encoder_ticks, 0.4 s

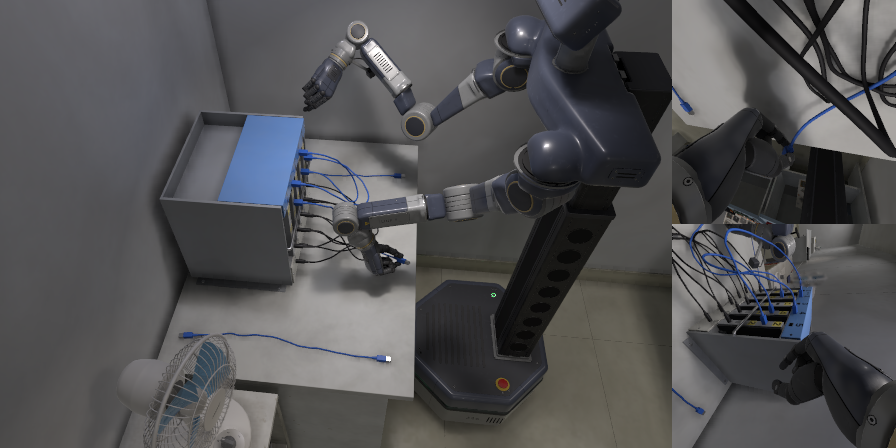R joints 9 49 22 78 41 -103 -117, 622 -252 315, 71 7 -70, -5 100 5, 9, tips 16 30 124, 16 64 125, 6 43 75, -10 41 66, -21 39 60. L joints -52 40 72 65 -47 -115 29, 331 88 55, -84 -34 -41, -18 -54 82, 1, tips 15 -36 124, 16 -58 126, 7 -45 63, -10 -43 56, -22 -42 51. Torso joints 631. Base. Camera 391 948 1234, 8 -63 -77, -99 -11 -2
2149,2601,2298,2932,2513,879,718,9,16,30,124,16,64,125,6,43,75,-10,41,66,-21,39,60,1456,2502,2868,2792,1512,737,2372,1,15,-36,124,16,-58,126,7,-45,63,-10,-43,56,-22,-42,51,631,0,0,2048

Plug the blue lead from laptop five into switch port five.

2149,2600,2298,2932,2513,879,718,9,16,30,124,15,64,125,6,43,75,-10,41,66,-21,39,60,1457,2501,2867,2794,1514,736,2372,0,16,-43,123,17,-50,123,7,-45,65,-10,-42,57,-22,-41,52,631,0,0,2048
